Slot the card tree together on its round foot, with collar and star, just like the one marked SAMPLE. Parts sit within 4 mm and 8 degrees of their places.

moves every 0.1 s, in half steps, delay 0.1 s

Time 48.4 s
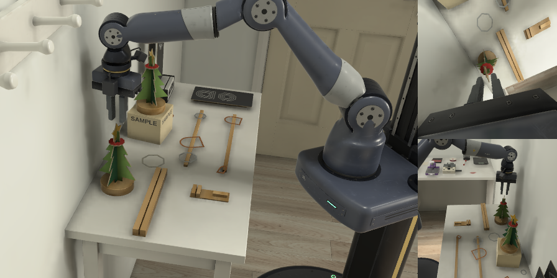C531 R454663541499600501594501466024e535585539

R577442499501500498533
R579464500501500498532
R567480500
R542494499498500499500
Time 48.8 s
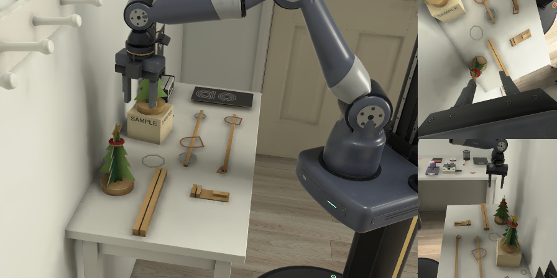C531 R469652541500600501594501466060e549572539

R519498499
hold
hold
hold
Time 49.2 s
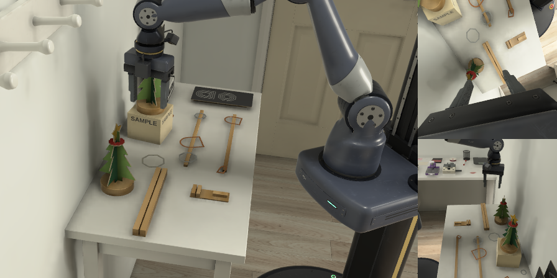C531 R473652540500600501594500466069e553568539

hold
hold
hold
hold
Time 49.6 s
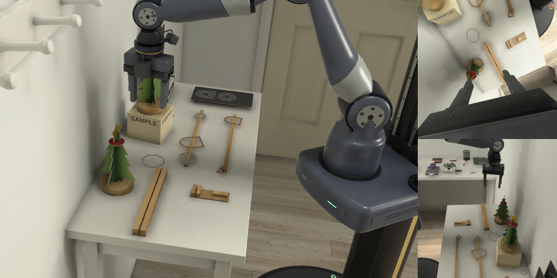C531 R472652540500600501594500466069e553568539

hold
hold
hold
hold
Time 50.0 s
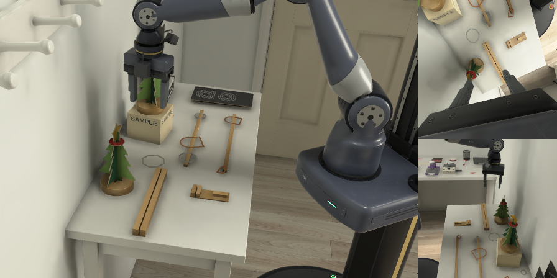C531 R472652540500600501594500466069e553568539

done
